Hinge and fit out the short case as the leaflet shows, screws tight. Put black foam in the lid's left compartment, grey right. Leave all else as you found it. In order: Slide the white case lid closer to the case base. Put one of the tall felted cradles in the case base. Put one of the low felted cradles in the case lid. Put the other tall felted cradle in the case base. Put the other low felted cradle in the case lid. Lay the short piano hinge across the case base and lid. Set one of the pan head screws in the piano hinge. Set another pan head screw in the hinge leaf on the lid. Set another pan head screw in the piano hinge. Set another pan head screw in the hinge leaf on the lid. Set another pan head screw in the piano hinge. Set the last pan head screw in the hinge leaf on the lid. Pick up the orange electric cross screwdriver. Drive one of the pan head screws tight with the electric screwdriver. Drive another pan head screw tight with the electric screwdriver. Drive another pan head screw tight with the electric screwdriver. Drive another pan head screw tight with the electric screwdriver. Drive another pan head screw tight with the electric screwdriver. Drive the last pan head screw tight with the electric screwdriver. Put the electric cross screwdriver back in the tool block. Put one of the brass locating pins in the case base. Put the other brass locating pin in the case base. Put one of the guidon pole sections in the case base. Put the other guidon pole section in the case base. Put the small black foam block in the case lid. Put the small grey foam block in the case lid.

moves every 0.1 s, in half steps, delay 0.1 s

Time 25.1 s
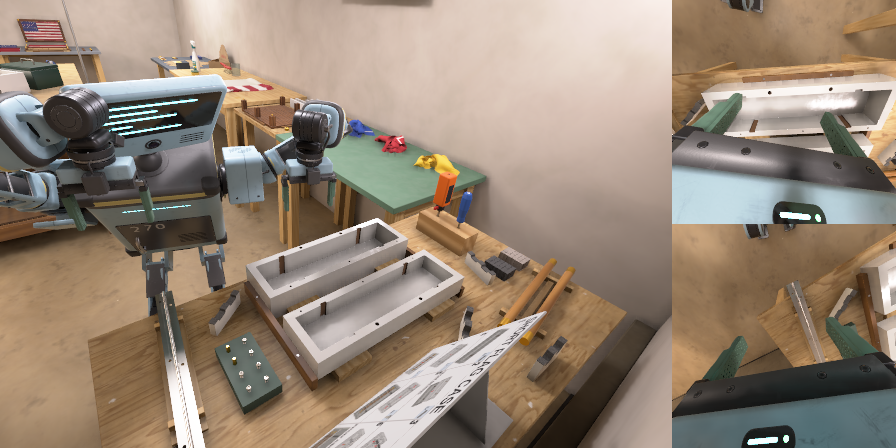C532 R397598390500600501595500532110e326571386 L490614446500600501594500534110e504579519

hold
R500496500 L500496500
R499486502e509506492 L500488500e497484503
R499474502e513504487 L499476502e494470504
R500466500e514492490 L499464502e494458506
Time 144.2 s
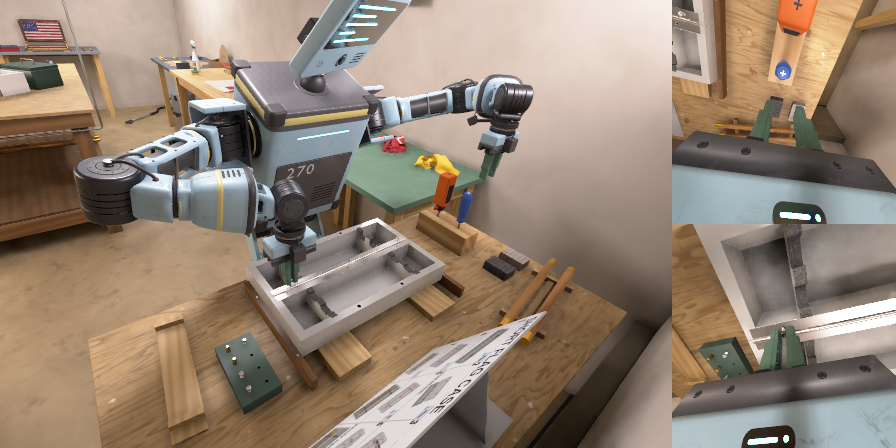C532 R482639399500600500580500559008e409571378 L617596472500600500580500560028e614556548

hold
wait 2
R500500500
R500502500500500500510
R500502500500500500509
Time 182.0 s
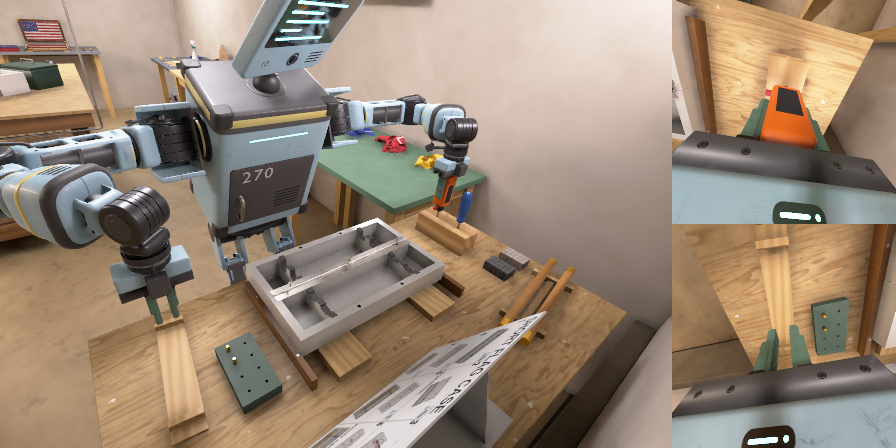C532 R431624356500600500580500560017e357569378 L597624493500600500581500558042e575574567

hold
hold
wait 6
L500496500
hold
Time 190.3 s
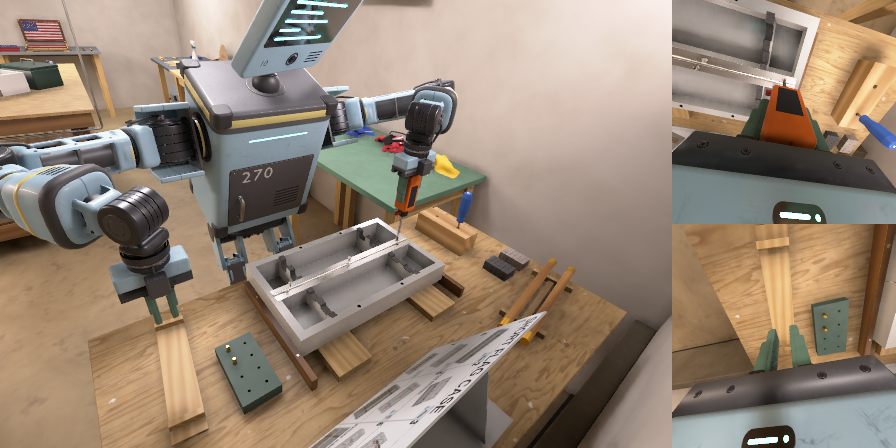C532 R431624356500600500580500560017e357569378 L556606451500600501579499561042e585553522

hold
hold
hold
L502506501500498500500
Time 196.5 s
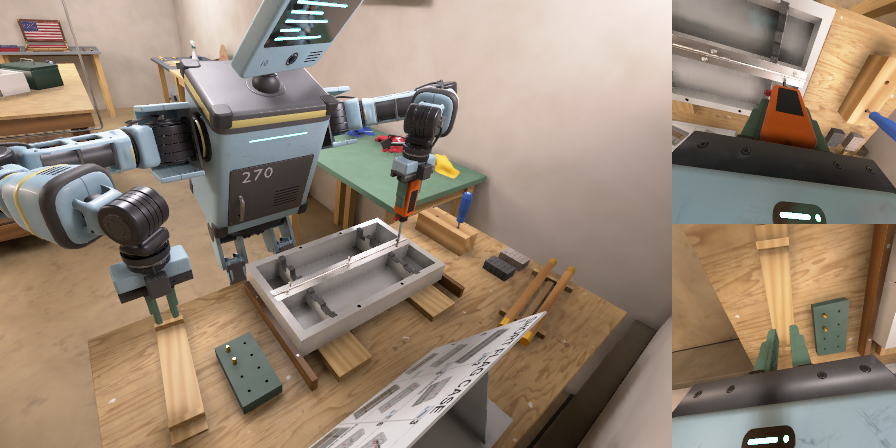C532 R431624356500600500580500560017e357569378 L555606444501600500579499562042e585552515

L502518501
hold
hold
L500506500500496500500
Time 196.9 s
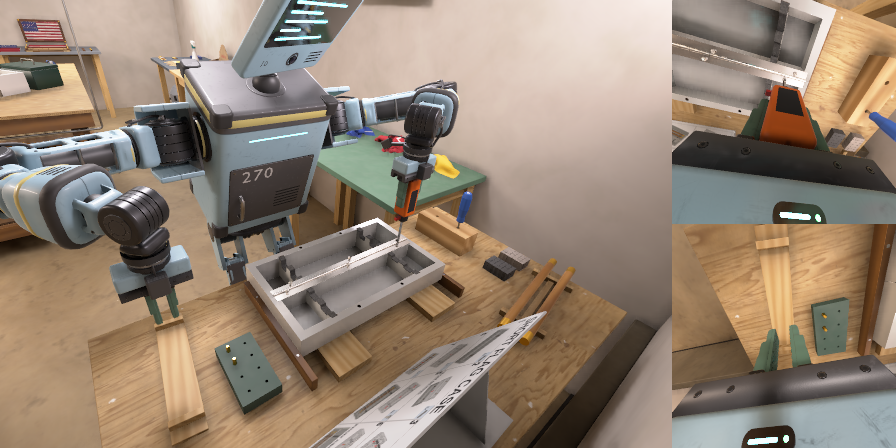C532 R431624356500600500580500560017e357569378 L555606444501600500579499562042e585553515

L500494500500490500500
L500492500499492502500
hold
hold
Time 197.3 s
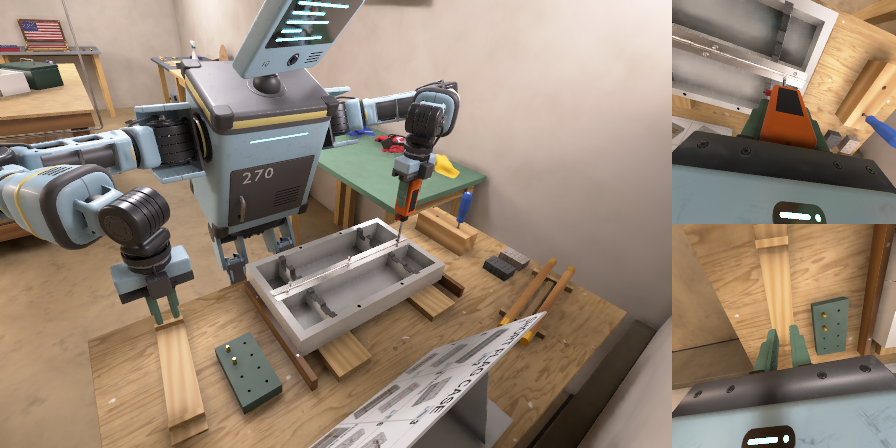C532 R431624355500600500580500560017e357569378 L555606444500600500575500566042e585552515

hold
L496476499
L491454495500502500500
L470452482
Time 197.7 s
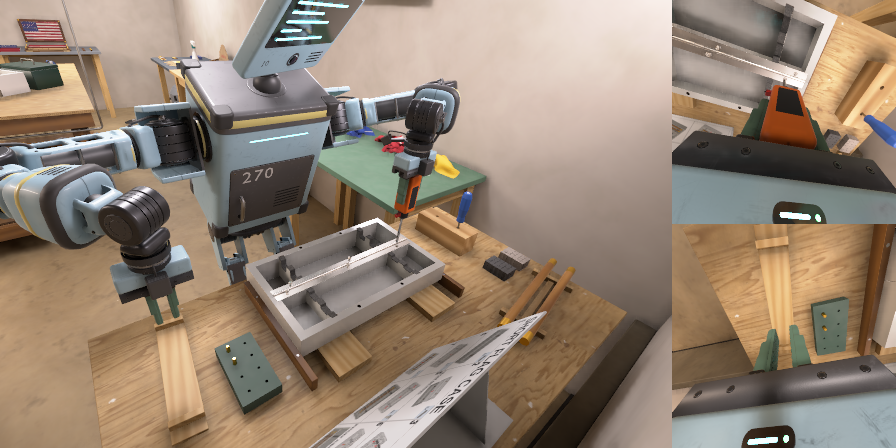C532 R431624356500600500580500560017e357569378 L554601443500600500576500565042e584550515

L447466470501504498500
L427480458501506498500e479470434
L415488450500506500500e470466423
L411492449e465470419
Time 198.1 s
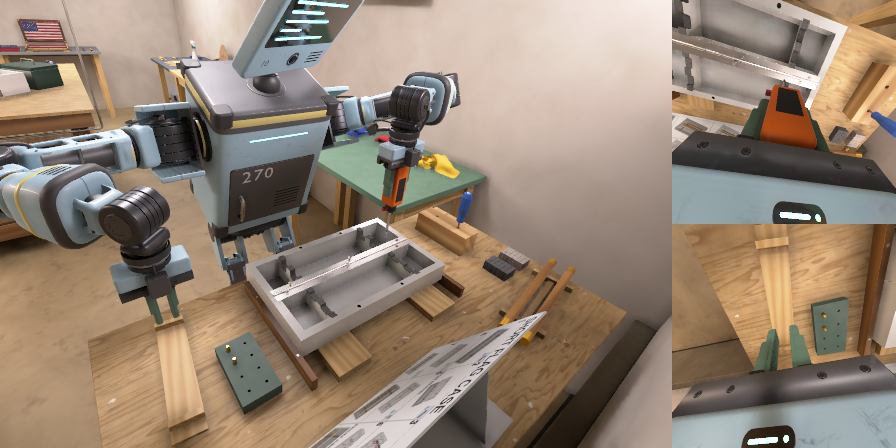C532 R431624355500600500580500560017e357569378 L539595435501600500578499563042e579544501

L413496451500504500500e462478421
L422508454500506500500
L436518463
L461528477499502502500
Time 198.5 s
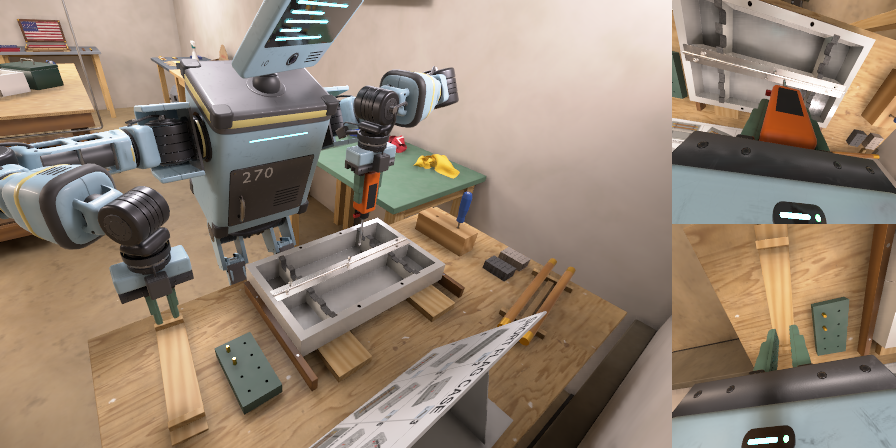C532 R431624355500600500580500560017e357569378 L522597425501600500580499560042e571541485

L486530491
L498522499
hold
L500500500
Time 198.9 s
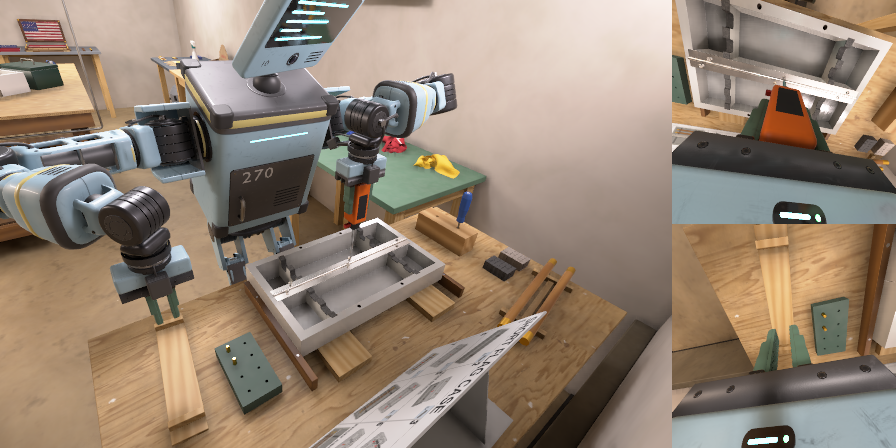C532 R431624356500600500580500560017e357569378 L520602424500600500580500560042e571543482

hold
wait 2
L499500502
L497502501
L497504501
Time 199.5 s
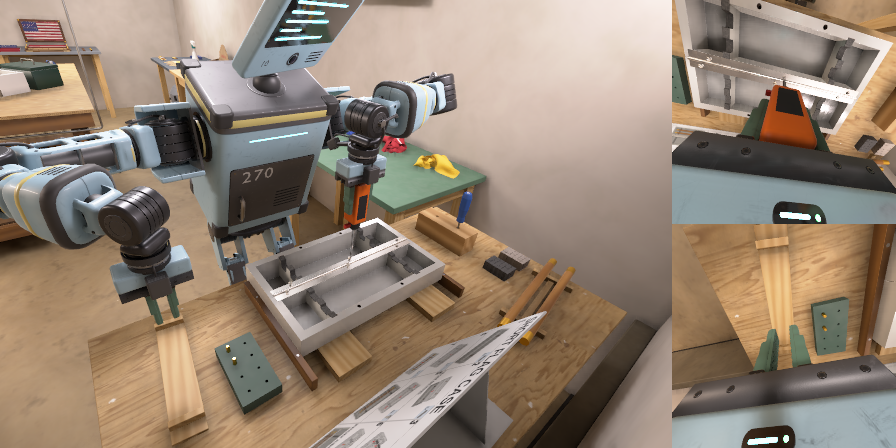C532 R431624356500600500580500560017e357569378 L520602424500600500580500560042e571543482

L499506502
L500504500
hold
hold
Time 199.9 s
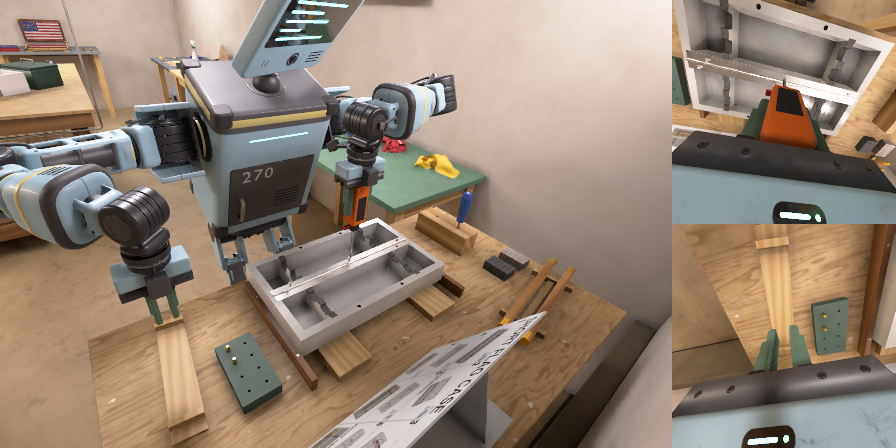C532 R431624356500600500580500560017e357569378 L520603424500600500580500560042e571544482

hold
L500500500
L500506500
L500512500
L500512500
